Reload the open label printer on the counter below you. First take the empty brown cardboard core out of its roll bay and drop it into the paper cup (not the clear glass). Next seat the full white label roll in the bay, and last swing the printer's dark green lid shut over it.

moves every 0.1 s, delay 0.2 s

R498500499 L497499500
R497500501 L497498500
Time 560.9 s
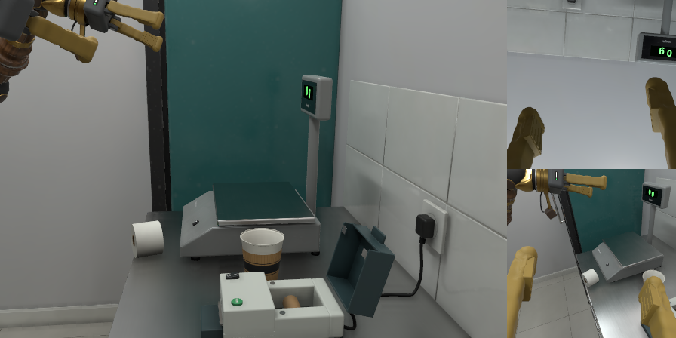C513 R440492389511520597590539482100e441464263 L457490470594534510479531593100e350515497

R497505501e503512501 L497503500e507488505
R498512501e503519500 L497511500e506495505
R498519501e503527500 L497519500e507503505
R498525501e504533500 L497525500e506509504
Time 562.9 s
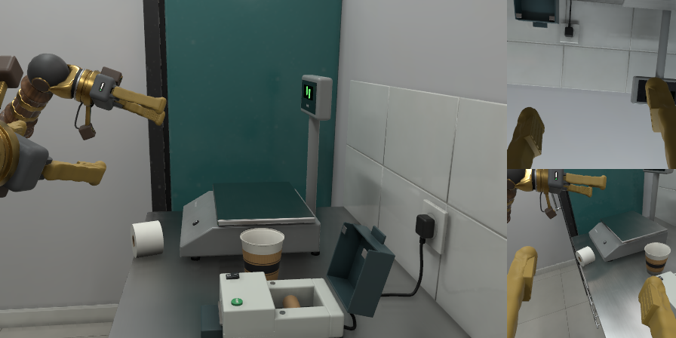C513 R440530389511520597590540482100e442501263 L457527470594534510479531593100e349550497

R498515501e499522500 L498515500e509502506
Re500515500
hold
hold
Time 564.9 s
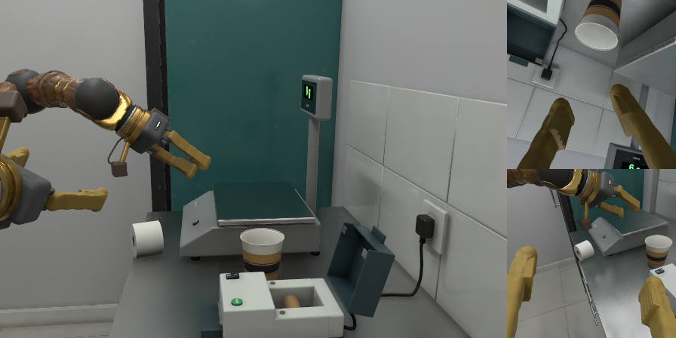C513 R440537389511520597590540481100e441509263 L477551458575562524441545567038e373518496

L530527476485485513500
L530527476484485513500
L530528476485484513500
L530527476485484513500
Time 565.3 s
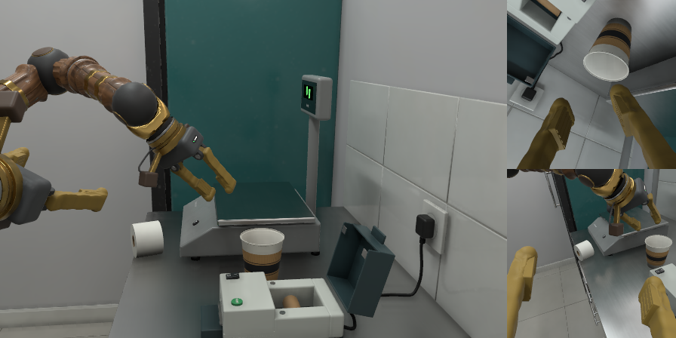C513 R440537389511520597590540481100e441509263 L487560450561576524425545548038e391506487

L530527475485484513500
L530527475485485513500e558519460
L530527475485484512500e557526459
L530527475485484512500
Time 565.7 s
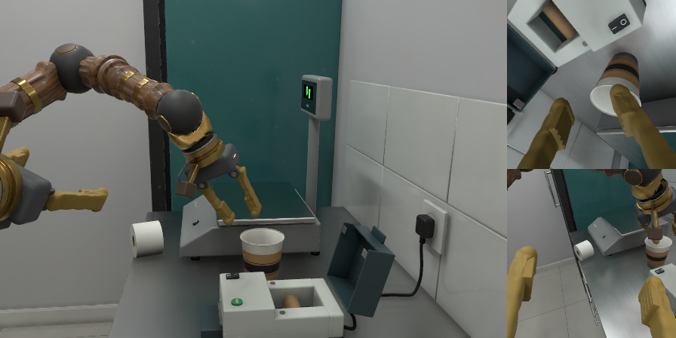C513 R440537389511520597590540481100e441509263 L498569443544587520411539526038e407504476

L530526475485484512500
L529526475485485512500
L524523478487487511500
L520519481489489509500
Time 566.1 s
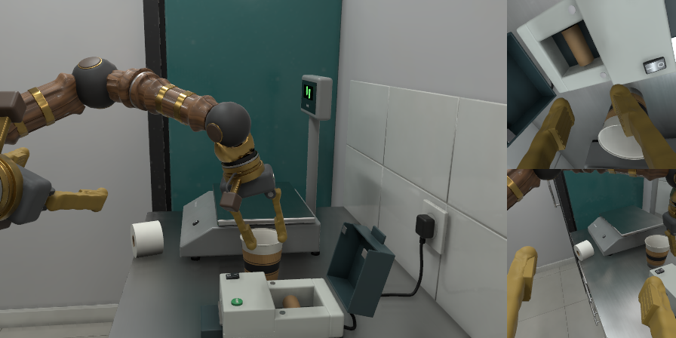C513 R440537389511520597590540481100e441509263 L509578435528595512404528504038e421510465

L512513488492492506500
L505506493
hold
hold
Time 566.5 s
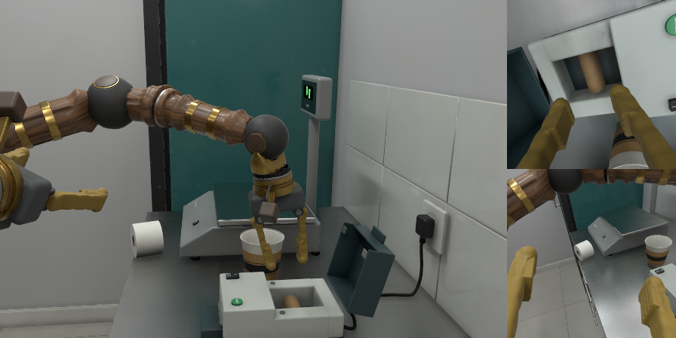C513 R440537389511520597590540481100e441509263 L516584430517598503402517489038e431518455

L497499500
hold
hold
hold
